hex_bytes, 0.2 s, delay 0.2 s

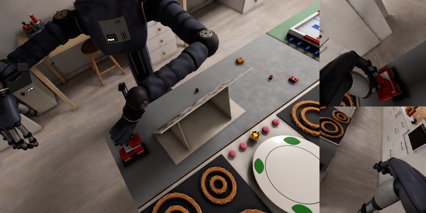R -504 461 263, 0 100 0, 29 0 -96, 96, tips 15 -12 123, 21 106 124, 4 106 125, -13 107 122, -28 104 102. L -240 625 279, -1 100 0, 84 0 55, 11, tips 15 -32 125, 24 -57 126, 6 -59 125, -10 -42 56, -22 -42 51. Base. Camera 796, -15 83 54, 98 17 0

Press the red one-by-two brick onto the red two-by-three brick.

8008008008008008000008008008008008008008008008008008008008008008007FA80C81680A80A7F2FFF800800800800800800800800800800800800800800800800800800
